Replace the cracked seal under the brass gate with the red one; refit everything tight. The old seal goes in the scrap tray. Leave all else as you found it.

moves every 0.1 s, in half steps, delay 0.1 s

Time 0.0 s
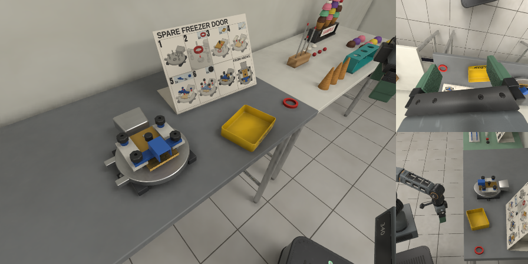C546 R617575363500600499446499416094e640510283

hold
B503500503
B511500513
B522501526
B533501539
R496500499 B543502549
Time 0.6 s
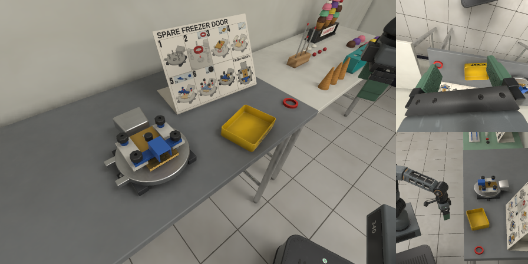C546 R606575364500600499451499413094e635510285

B551503558
B558503566
B563504569
R498500501 B565504574
B567505577
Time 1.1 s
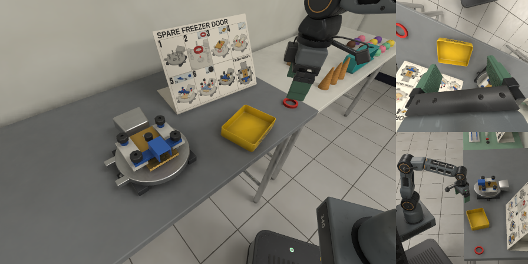C546 R557575363500600499473499404094e606510292

B566505574
B564504570
B557504562
B551503557
R502500499 B543502548
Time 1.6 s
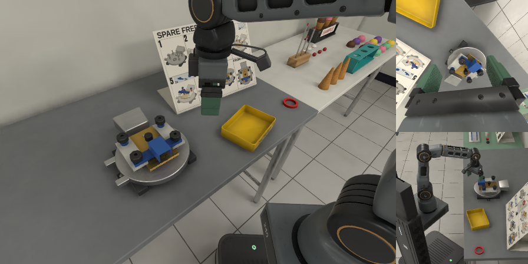C546 R504575348501600499499499400094e570510293

B534502536
B523501526
R503498501 B512501512
R505498503
hold
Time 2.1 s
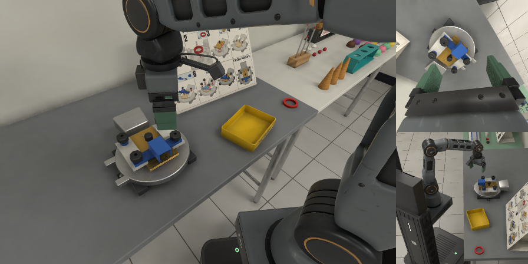C546 R485575339501600500509500400094e553510290

hold
hold
R489508499500534500460 B500500500
R479516498500570500460
R470522499500590500460
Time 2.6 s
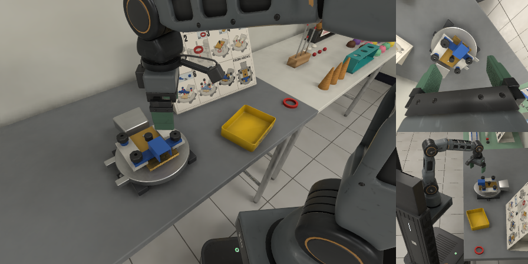C546 R484576339501600500492500400094e552511290

R468524497500600500500
R468526497500604500460
R468526497501604502463
R468526497501606502500
R468524497501606502500
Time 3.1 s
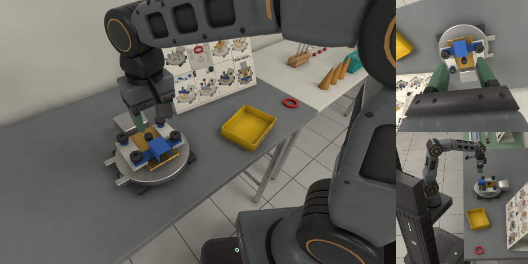C546 R475583338501600500415501448055e546512294

R468526497498606501500
R468526497498604501500
R468526497501606502500
R470526497501606502500
R470526497501606502500
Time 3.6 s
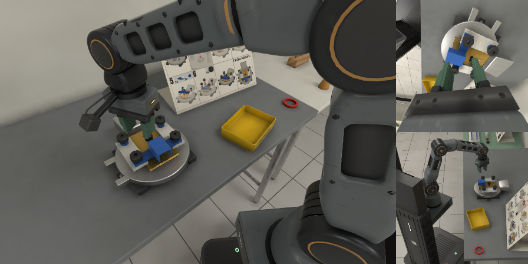C546 R467590337500600500410500543040e538514297

R470528499500602500500
R476526497500592500500
R483522499499574503500
R491512499499544503500
hold
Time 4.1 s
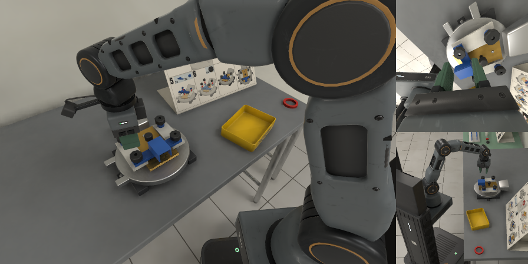C546 R461597337500600500470500595040e532517300

R500500500
hold
hold
hold
R503524495
R506548492
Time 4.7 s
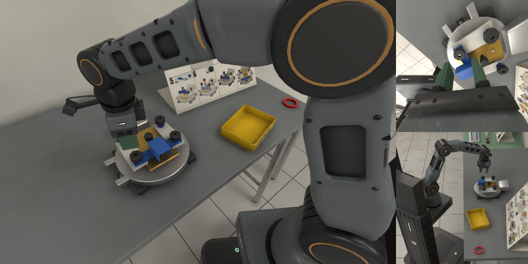C546 R460597337499600500472500596040e531517300

R506560492499502498500
R503560497
R501552497
R500538500
R500518500
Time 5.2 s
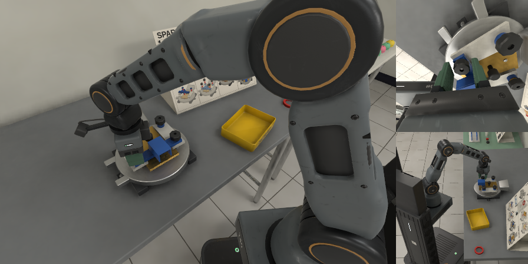C546 R462612335501600499473501596040e527519302

hold
hold
R500498500500500500460
R500500500
hold
hold
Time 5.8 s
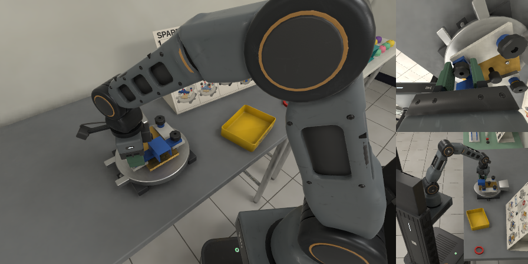C546 R462614335500600499473501596035e526520302

hold
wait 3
R500498500502450499500
R500498500502400499500
R500496500502382499500
R500496500501384502500
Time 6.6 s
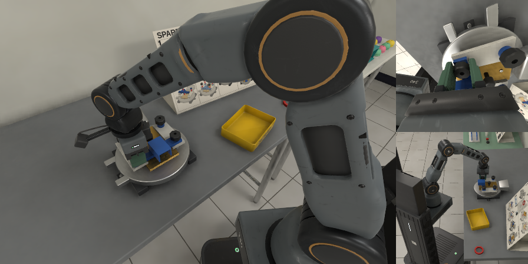C546 R462614335501600499440501580031e526520302

R500494500501382502500
R500494500503380501500
R500494500503382501500
R500494500501382502500
R500494500501382502500
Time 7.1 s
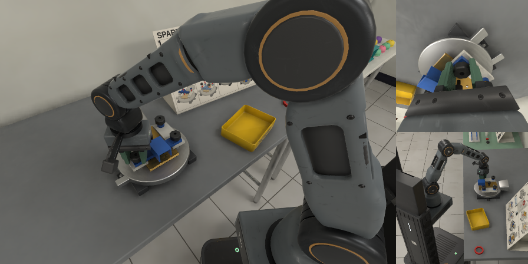C546 R462614335501600500402501483031e527520302

R500494500501382502500
R500494500501382502500
R500494500501380502500
R500494500500382500500
R500494500500382500500
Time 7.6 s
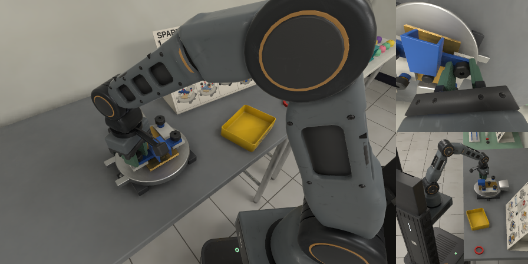C546 R462614335501600500471500404031e527520302

R500494500500382500500
R500494500500382500500
R500494500500382500500
R500494500500382500500
R500494500501380502500
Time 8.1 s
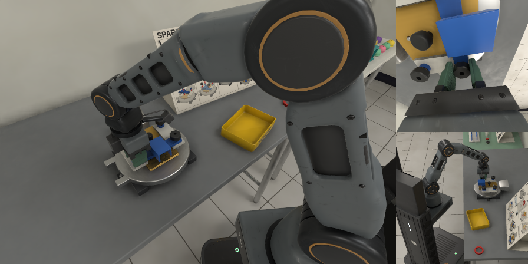C546 R462614335501600500572499431031e527520302

R500494500501382502500
R500494500501380502500
R500494500501388502500
R500494500501430502500
hold
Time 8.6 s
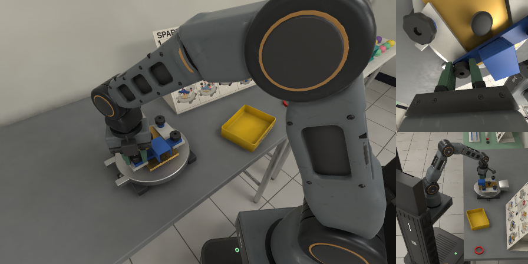C546 R462614335501600499595499532031e527520302

R500494500501496502500
hold
hold
R500494500501500502515
R500494500501500502509
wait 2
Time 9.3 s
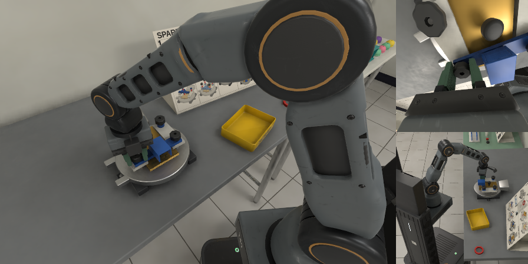C546 R462613335501600500590500543033e527520302

hold
R500502500
R500500500500510500500
R500500500500550500500
R500502500499594498500
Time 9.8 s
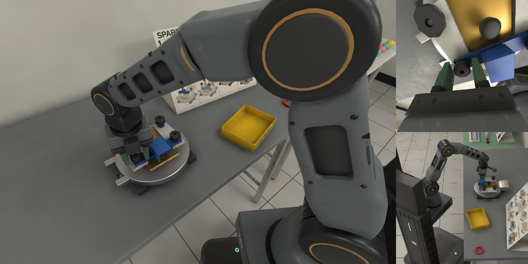C546 R462613335500600500593500536040e527520302

R500502500500616500500
R500500500500620500500
R502500499498618501500
R500500500498620501500
R500500500500620500500
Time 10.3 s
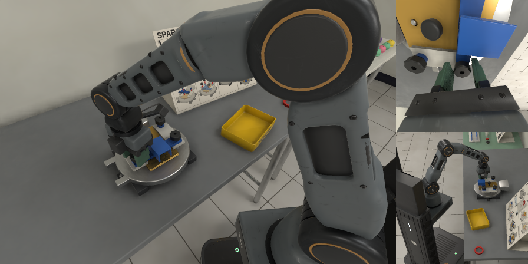C546 R462613335500600500576500435040e527520302

R500500500500618500500
R500502500500618500500
R500502500498620501500
R499500498498620501500
R500500500500620500500
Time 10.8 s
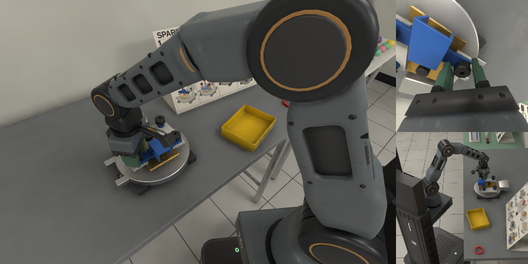C546 R462613335500600500475500403040e527520302

R500500500500620500500
R500500500500620500500
R500500500498620501500
R500500500498618501500
R500500500500618500500
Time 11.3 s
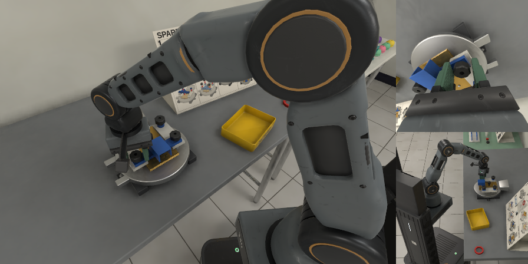C546 R462613335500600500402500479040e527520302

R500500500500620500500
R500500500500618500500
R500502500500616500500
R500502500500596500500
R500500500500572500461
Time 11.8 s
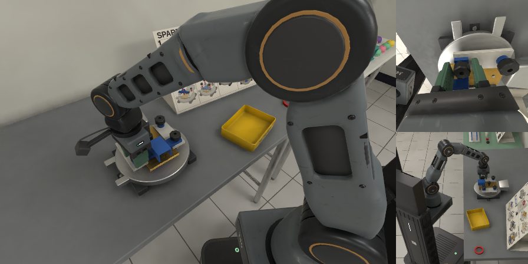C546 R462613335501600500430501571040e527520302

R500500500500540500500
hold
hold
hold
hold
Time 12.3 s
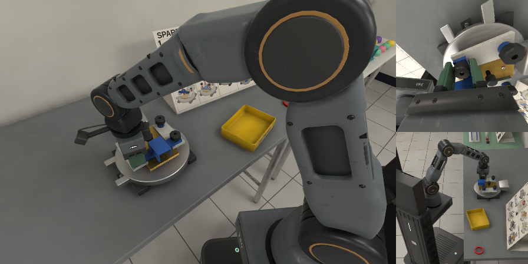C546 R462614335501600500458500591032e526520302

hold
hold
R500498500500492500500
R500498500500450500500
R500496500500406500500
R500496500500386500500
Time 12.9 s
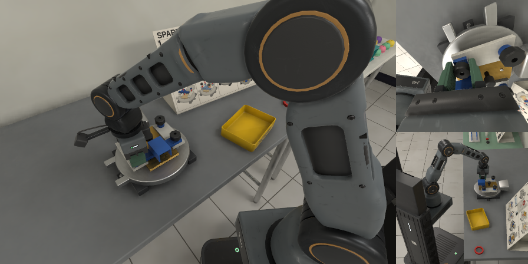C546 R462614335501600500444501583031e527520302

R500494500500384500500
R500494500500382500500
R500492500500382500500
R500492500500382500500
R500492500500380500500
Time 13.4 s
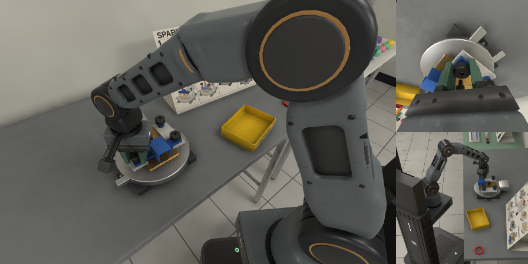C546 R462613335501600500401501490031e527520302

R500492500500382500500
R500492500500382500500
R500492500502382499500
R500492500502380499500
R500492500500380500500
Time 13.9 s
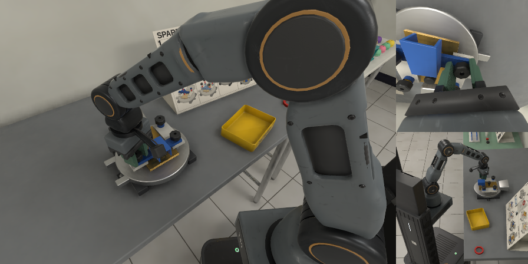C546 R462613335501600499454500411031e527520302

R500492500500382500500
R500492500501382502500
R500492500501382502500
R500492500502382499500
R500492500502382499500
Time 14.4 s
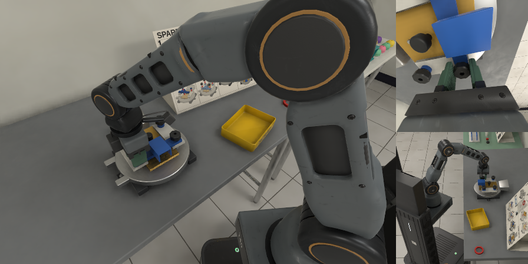C546 R462613335501600499568499427031e527520302

R500492500501382502500
R500492500501382502500
R500492500501382502500
R500492500501388502500
R500492500501430502500
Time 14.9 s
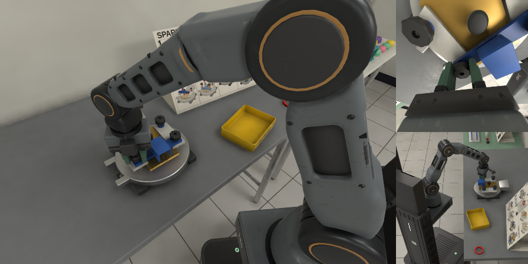C546 R462613335501600500596499528031e527520302

R500492500501476502500
hold
hold
R500492500501500502515
R500492500501500502509
hold
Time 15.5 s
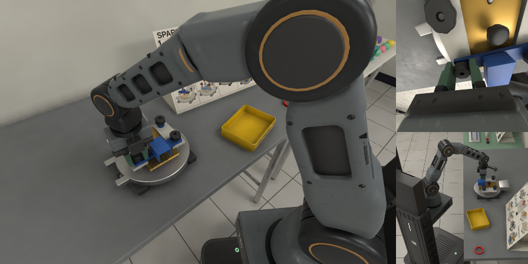C546 R462613335501600500583500556031e527520302

hold
R502502499500508500500
R502504499499550498500
R501502497500594500500
R499502498500616500500
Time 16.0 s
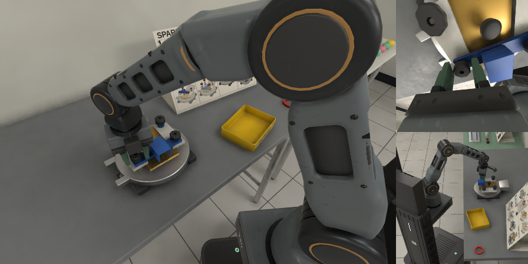C546 R462612335501600500594499534040e527519302

R500502500498620501500
R500500500498618501500
R500500500500620500500
R500500500500618500500
R500500500500620500500
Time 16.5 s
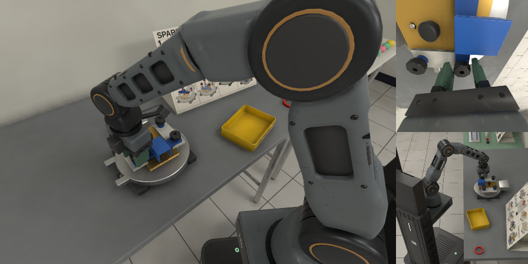C546 R462613335500600500572500431040e527520302

R502500499498620501500
R500500500498618501500
R500500500500620500500
R500502500500618500500
R500502500500620500500
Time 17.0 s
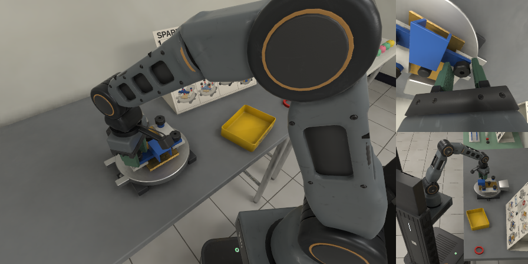C546 R462613335500600500469500405040e527520302

R500500500498620501500
R500500500498620501500
R500500500500620500500
R500500500500618500500
R500500500500618500500
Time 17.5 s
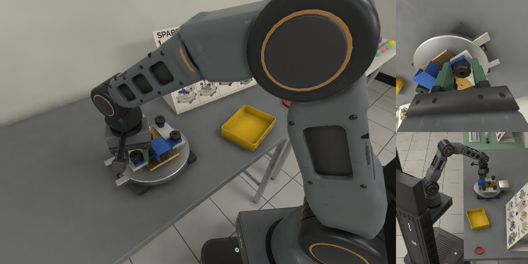C546 R462613335501600500401501486040e527520302

R500500500500620500500
R500500500500616500500
R500500500501596502500
R500500500501572502461
R500500500498540501500
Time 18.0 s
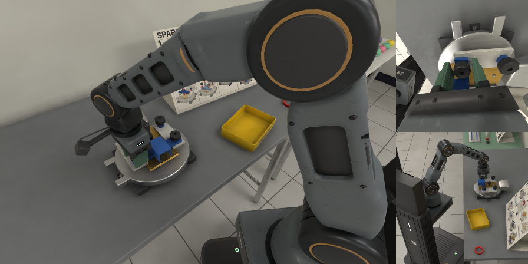C546 R462613335500600500435500576040e527520302

hold
R500500500500502500500
hold
hold
R500500500500492500500
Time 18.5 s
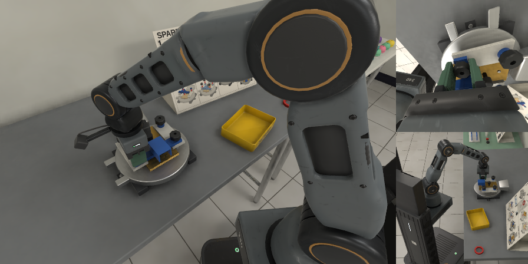C546 R462613335500600500444500583031e527520302

R500500500500450500500
R500498500502406499500
R500498500502386499500
R500496500502382499500
R500496500502382499500
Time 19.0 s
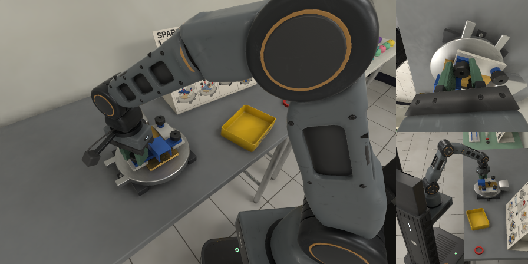C546 R462613335500600500404501528031e527520302

R500494500502382499500
R500494500500382500500
R500494500500382500500
R500494500502382499500
R500494500502382499500
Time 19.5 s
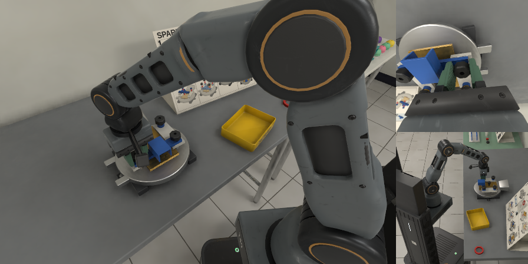C546 R462613335501600500424500435031e527520302

R500494500500380500500
R500494500500382500500
R500494500502380499500
R500494500503382501500
R500494500503382501500
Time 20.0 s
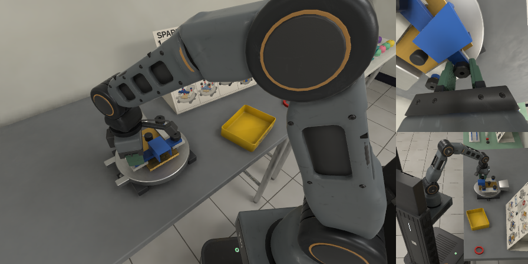C546 R462613335501600499524499403031e527520302

R500494500502382499500
R500494500502380499500
R500494500501382502500
R500494500500382500500
R500494500502382499500
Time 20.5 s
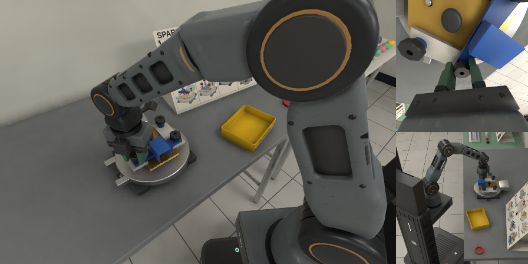C546 R462613335501600499599499489031e527520302

R500494500501382502500
R500494500501392502500
R500494500501432502500
R500494500500474500500
hold
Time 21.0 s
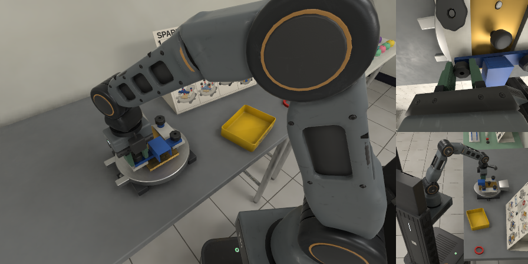C546 R462613335501600500573500568031e527520302

hold
R500494500501500502514
R500494500501500502509
hold
hold
R502502499500508500500
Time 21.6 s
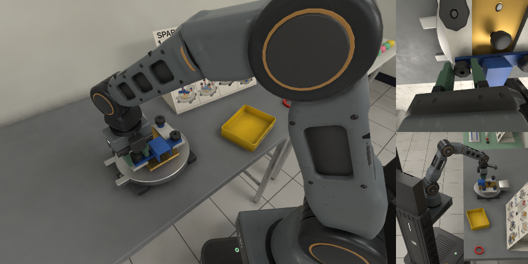C546 R462612335500600500573500568042e527519301

R500502500500550500500
R500502500500594500500
R500502500498616501500
R500502500498618501500
R502500499499618498500
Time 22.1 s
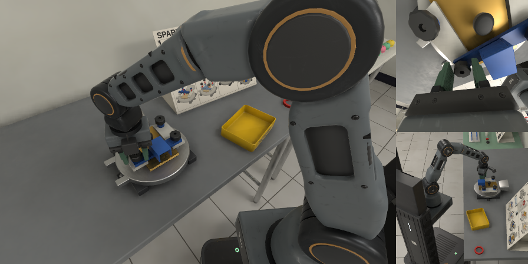C546 R462612335500600500599500517040e527519302

R500500500499618498500
R500500500500620500500
R500500500501620502500
R500500500500620500500
R500500500498620501500
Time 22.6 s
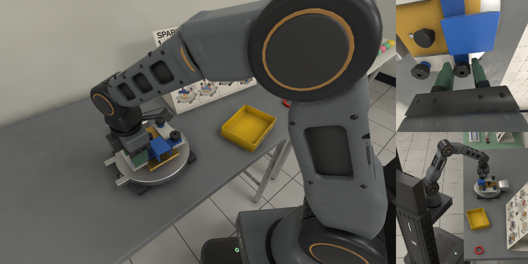C546 R462612335500600500559500419040e527519302

R500502500498618501500
R500500500500618500500
R500500500500620500500
R500500500500618500500
R500500500500620500500
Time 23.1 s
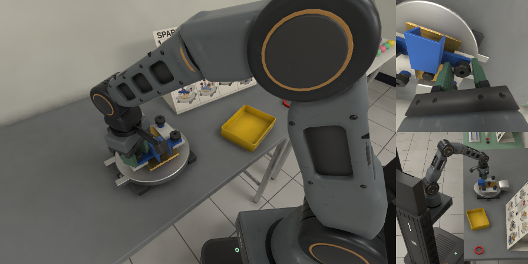C546 R462613335501600500453500412040e527520302

R500500500500620500500
R500502500499618503500
R500502500499620503500
R500500500500620500500
R500500500500616500500
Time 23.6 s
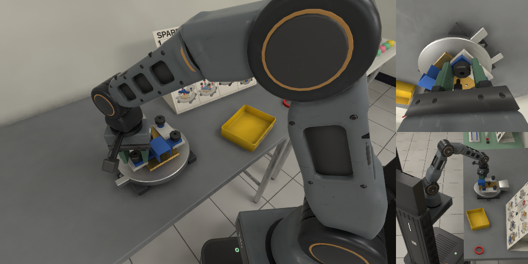C546 R462613335500600500400500504040e527520302

R500500500500598500500
R500500500500572500461
R499500498500538500500
R499500498500514500500
hold
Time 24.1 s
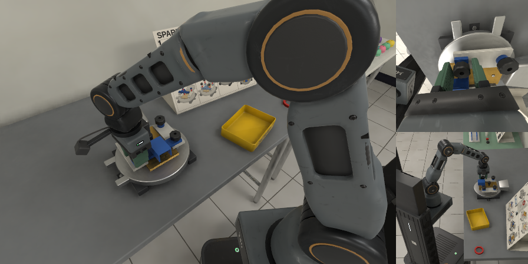C546 R462613335501600500430500571040e527520302

hold
hold
R500500500500492500500
R500498500500450500500
R500498500500406500500
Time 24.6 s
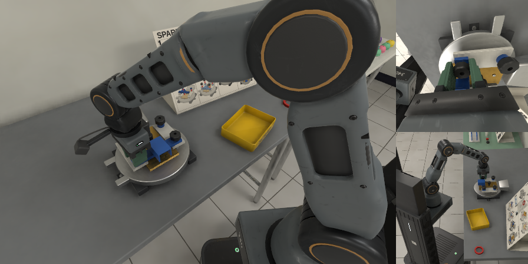C546 R462613335501600500430500572031e527520302

R500496500500386500500
R500496500500384500500
R500494500500382500500
R500494500500382500500
R500494500502382499500
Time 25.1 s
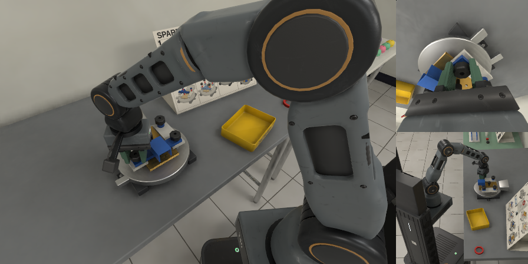C546 R462613335500600500402500480031e527520302

R500494500502380499500
R500494500500382500500
R500494500502382499500
R500494500502380499500
R500494500502380499500
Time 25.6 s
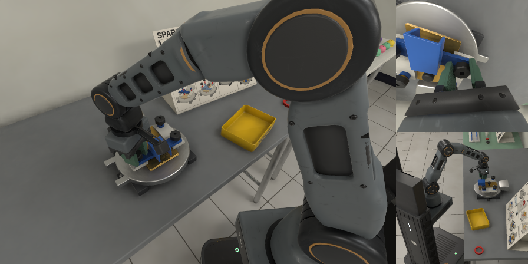C546 R462613335500600500473500404031e527520302

R500494500502382499500
R500494500502382499500
R500494500502380499500
R500494500503380501500
R500494500503382501500
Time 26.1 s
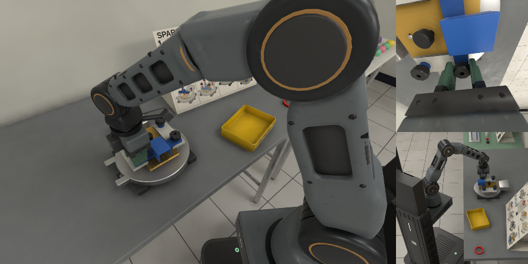C546 R462613335501600499575499434031e527520302

R500494500502382499500
R499494498500380500500
R499494498501380502500
R500494500501382502500
R500494500500390500500
